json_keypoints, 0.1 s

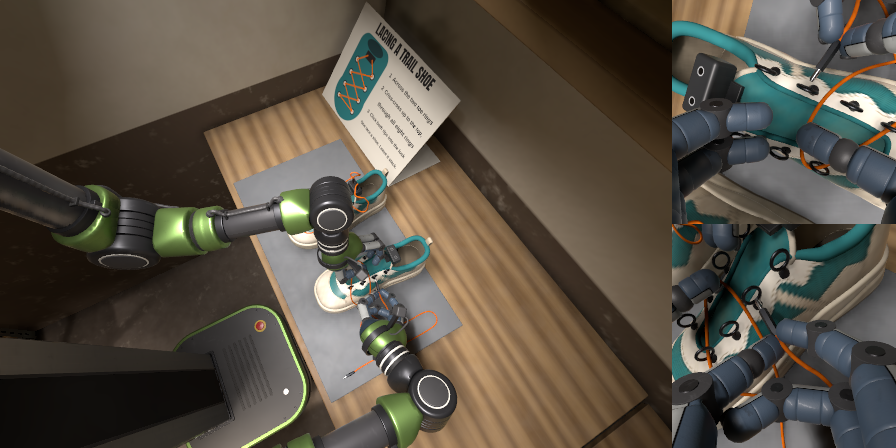R 512 -58 99, 42 68 -61, 77 -62 -16, 0, tips 0 -8 145, 12 4 144, -12 -21 97. L 525 14 119, 53 -26 -81, -85 -22 -49, 14, tips 0 16 130, 12 -15 131, -12 -16 130. Base. Camera 361 -136 800, 19 37 -91, 89 -45 0
{"right": {"points": [461.6, -138.9, 171.8, 503.9, -51.6, 100.4, 519.3, -64.0, 97.2], "thumb": [0.0, -7.7, 144.8], "index": [11.5, 3.9, 144.0], "middle": [-11.5, -21.5, 97.4]}, "left": {"points": [461.2, 44.5, 215.7, 510.5, 9.8, 110.5, 539.6, 17.4, 127.2], "thumb": [0.0, 16.1, 129.7], "index": [11.5, -15.2, 131.0], "middle": [-11.5, -15.6, 130.5]}, "base": [0.0, 0.0, 0.000]}

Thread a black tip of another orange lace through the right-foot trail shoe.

{"right": {"points": [463.2, -130.4, 172.7, 505.2, -42.7, 101.8, 520.7, -55.0, 98.5], "thumb": [0.0, -3.9, 143.3], "index": [11.5, -0.2, 141.9], "middle": [-11.5, -22.0, 97.1]}, "left": {"points": [460.4, 45.2, 215.7, 509.7, 10.5, 110.6, 538.7, 18.1, 127.3], "thumb": [0.0, 16.5, 129.8], "index": [11.5, -15.2, 130.9], "middle": [-11.5, -15.3, 130.8]}, "base": [0.0, -0.1, 0.000]}
